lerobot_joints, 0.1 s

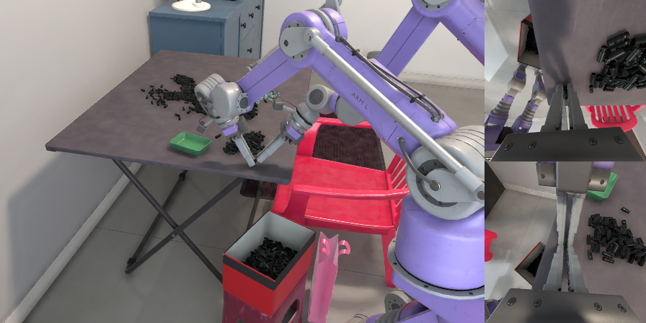R joints -17 50 149 27 54 131, 525 99 693, 35 52 -77, 82 -58 -2, 7. L joints 3 63 124 22 100 -129, 542 124 680, -28 -38 -88, 81 -59 0, 9. Torso joints 286. Camera -298 734 1328, 70 -48 -53, -55 -83 3
{"right_j1.pos": -16.7, "right_j2.pos": 50.5, "right_j3.pos": 149.3, "right_j4.pos": 27.3, "right_j5.pos": 54.0, "right_j6.pos": 131.1, "right_grip.pos": 9, "left_j1.pos": 3.3, "left_j2.pos": 63.0, "left_j3.pos": 123.6, "left_j4.pos": 22.3, "left_j5.pos": 100.2, "left_j6.pos": -129.0, "left_grip.pos": 11, "t1.pos": 286.3}

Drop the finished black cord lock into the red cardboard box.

{"right_j1.pos": -17.4, "right_j2.pos": 49.9, "right_j3.pos": 147.9, "right_j4.pos": 24.4, "right_j5.pos": 54.9, "right_j6.pos": 133.4, "right_grip.pos": 0, "left_j1.pos": 3.3, "left_j2.pos": 63.0, "left_j3.pos": 123.5, "left_j4.pos": 22.3, "left_j5.pos": 100.2, "left_j6.pos": -129.1, "left_grip.pos": 0, "t1.pos": 286.3}
